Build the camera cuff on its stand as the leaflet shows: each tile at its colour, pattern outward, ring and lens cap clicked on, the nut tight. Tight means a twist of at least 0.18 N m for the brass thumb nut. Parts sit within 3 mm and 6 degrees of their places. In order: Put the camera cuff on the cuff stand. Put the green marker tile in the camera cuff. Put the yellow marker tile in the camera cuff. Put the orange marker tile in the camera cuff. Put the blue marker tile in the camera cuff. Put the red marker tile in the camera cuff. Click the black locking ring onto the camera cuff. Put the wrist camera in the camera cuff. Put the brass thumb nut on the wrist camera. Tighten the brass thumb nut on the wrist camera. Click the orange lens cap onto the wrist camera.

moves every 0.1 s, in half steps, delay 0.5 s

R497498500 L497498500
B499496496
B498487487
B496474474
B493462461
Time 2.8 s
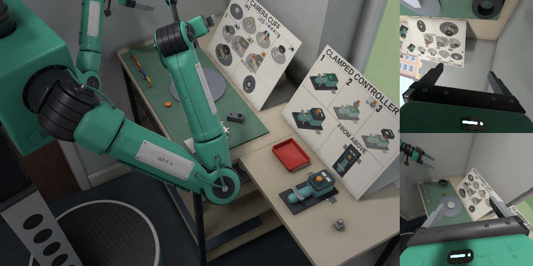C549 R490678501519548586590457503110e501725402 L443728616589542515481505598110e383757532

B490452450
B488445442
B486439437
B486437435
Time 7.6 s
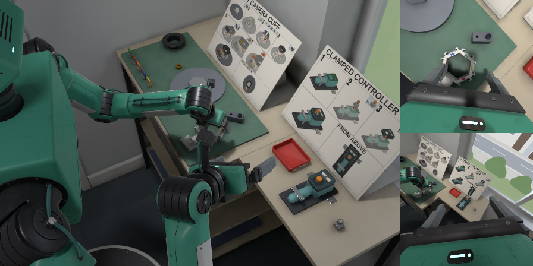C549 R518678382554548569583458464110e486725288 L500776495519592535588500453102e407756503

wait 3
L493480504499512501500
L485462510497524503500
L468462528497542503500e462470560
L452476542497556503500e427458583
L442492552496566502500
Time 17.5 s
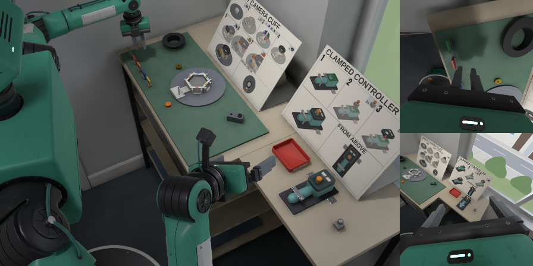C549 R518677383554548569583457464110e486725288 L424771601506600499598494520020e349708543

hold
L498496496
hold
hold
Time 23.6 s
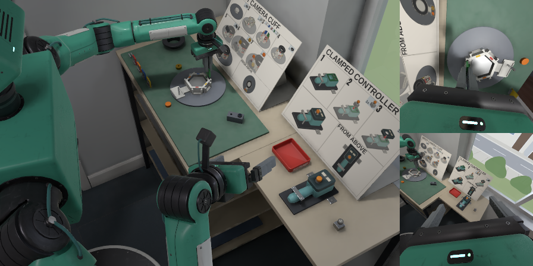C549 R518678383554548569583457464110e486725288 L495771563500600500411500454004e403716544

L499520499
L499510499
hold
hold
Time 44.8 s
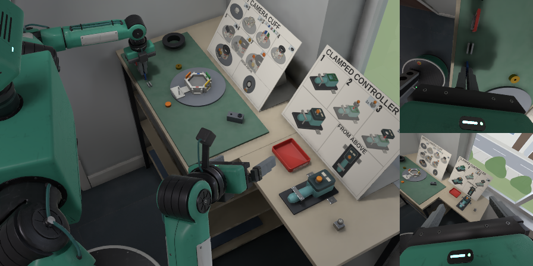C549 R518677383554548569583457464110e486725288 L430782574500600501589500546004e345715537

L523440497500538500500e513460527
L545438493500560500500e531446540
L563446491500574500500
L571464492500578500500
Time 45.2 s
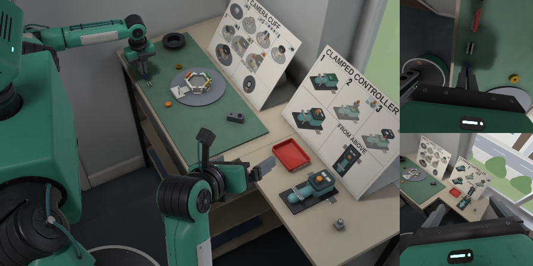C549 R518677383554548569583457464110e486725288 L430781574500600500589500546004e345715537

L572478494500578500500
L571484492499578499500
L566488491500576497500
L568490493500578497500
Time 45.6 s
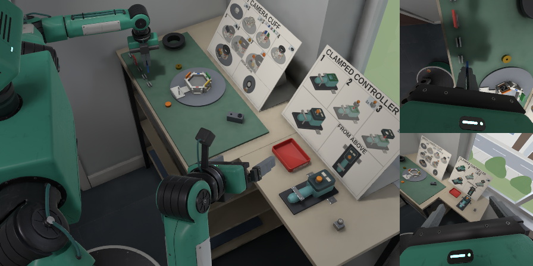C549 R518677383555548569583457464110e486725288 L437770573500600501599500515004e348707542

L569492491501578499500
L573494492500580500500
L575498491500578500500
L578502491501576499500
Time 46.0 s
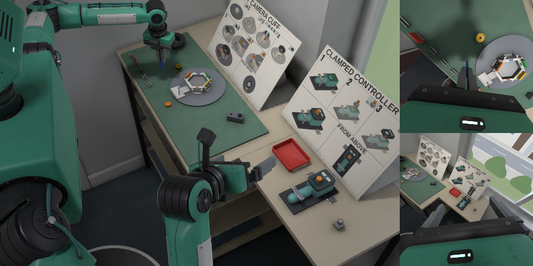C549 R518678383555548569583457464110e486725289 L453765572500600500591500458004e361698550

L575508491501572499500
L569516491501564499500
L548522493501546499500
L525524496503530500500
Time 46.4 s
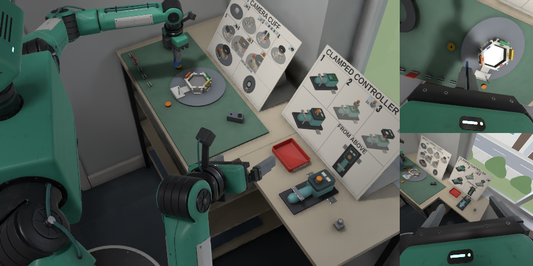C549 R518677383555548569583457464110e486725289 L468765571500600499552499415004e375707550

L507514498501514499500
hold
L497498497
hold
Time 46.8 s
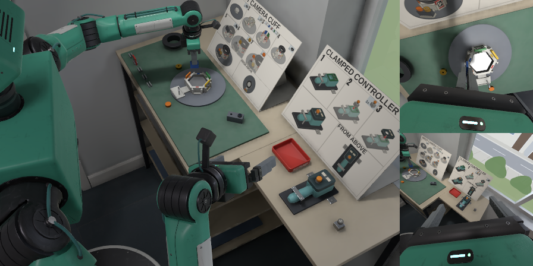C549 R518678383555548569583457464110e486725288 L484768570500600499505499400004e392713547

hold
hold
hold
hold
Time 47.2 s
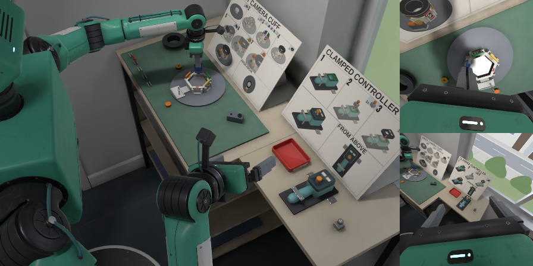C549 R518677383555548569583457464110e486725288 L486771570501600500496500400004e395715546

L497504497
L497510497501502501500
L497512497
L497508497500500500500
L497514497
L499518499
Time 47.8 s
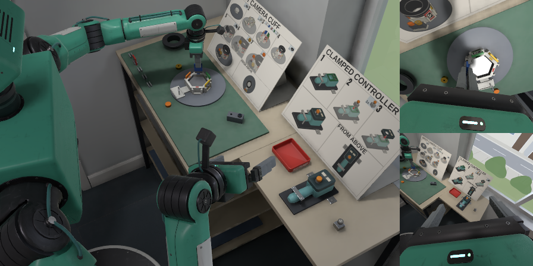C549 R518677383554548569583457464110e486725288 L486771569501600500496500400004e395715546

L499522499
L500520500
L499512499
hold
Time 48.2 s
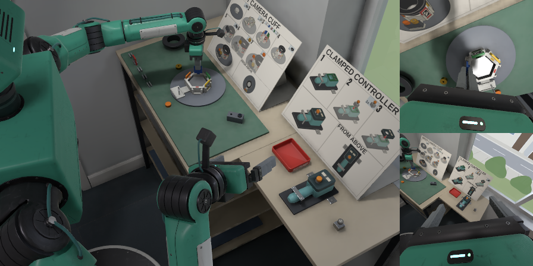C549 R518678383554548569583457464110e486725288 L485774569500600500495500400004e395716545

hold
L499496499500500500514
hold
hold
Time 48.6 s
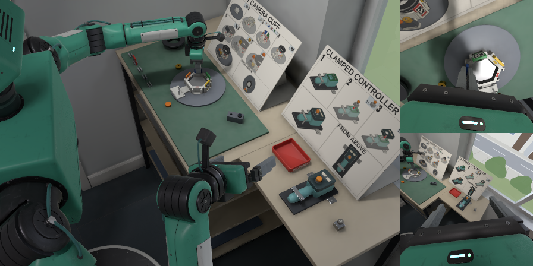C549 R518678383554548569583457464110e486725288 L485779569500600500496500400004e396718544

hold
hold
hold
L490474502500506500500
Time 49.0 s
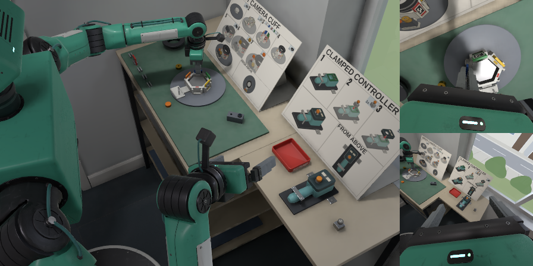C549 R518677383554548569583457464110e486725288 L485779569500600500496500400016e396718544

L479454505500516500503
L454454517500540500500
L430470525500562500500
L424480527500574500500
L433488524500578500500
L440492523500578500500
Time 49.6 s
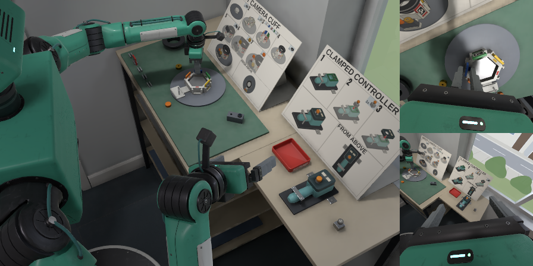C549 R518678383554548569583458464110e486725288 L484776570500600500492500400019e395717545

L437494523500576500500
L423496529500560500500
L406498535500540500500
L398500538500520500500
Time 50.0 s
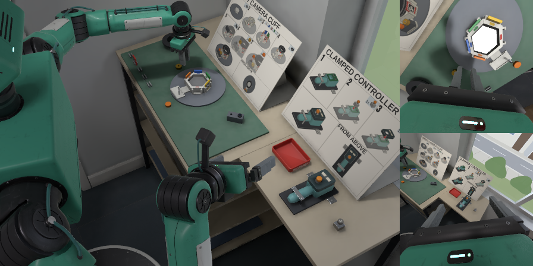C549 R518677383555548569583457464110e486725288 L471770575500600500449501414021e383707550

L394500540
L395504538499500501500
L398506538
L405512536
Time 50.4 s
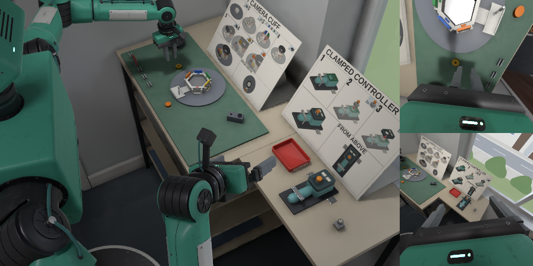C549 R518678383554548569583458464110e486725288 L456769582501600501414501449021e371695553

L417518532
L443524520
L466524509
L486514500500500500500
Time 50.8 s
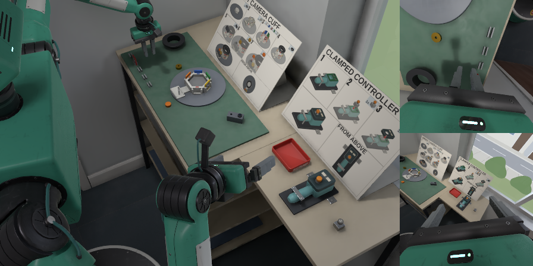C549 R518677383555548569583457464110e486725288 L435770591500600500411501454021e364668555

L496502499
hold
hold
hold
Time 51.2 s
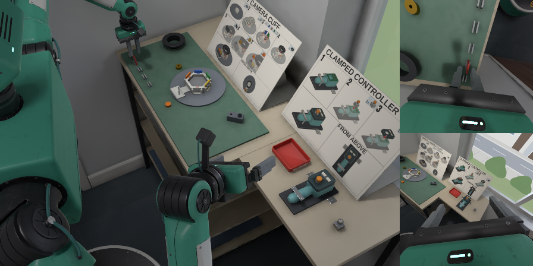C549 R518677383555548569583457464110e486725288 L420775597501600500411501454021e365657554

hold
hold
L499508499
L499518499
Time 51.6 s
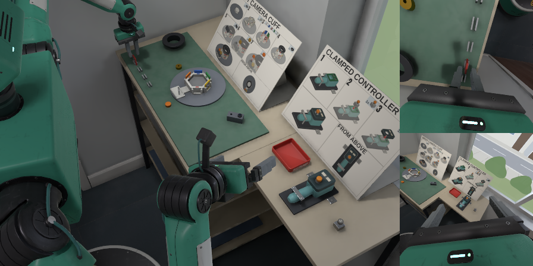C549 R518678383554548569583457464110e486725288 L419776597500600501411501454021e365658554

L500520497
L500514497
L497506497500502500500
L499500499
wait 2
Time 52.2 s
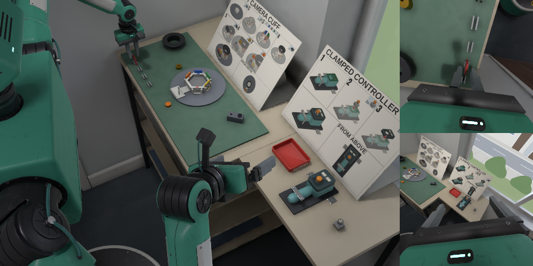C549 R518677383554548569583457464110e486725288 L419778598500600500411500454021e365661554

hold
L497496497500500500479
hold
hold
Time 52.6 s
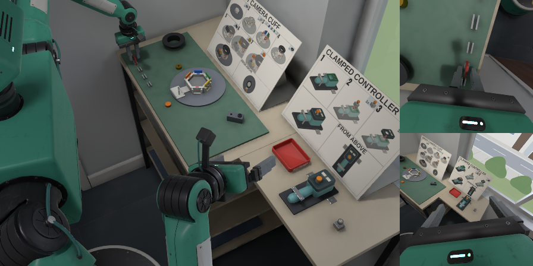C549 R518677383554548569583457464110e486725288 L419781598500600500411500455021e364663554

hold
hold
hold
hold
hold
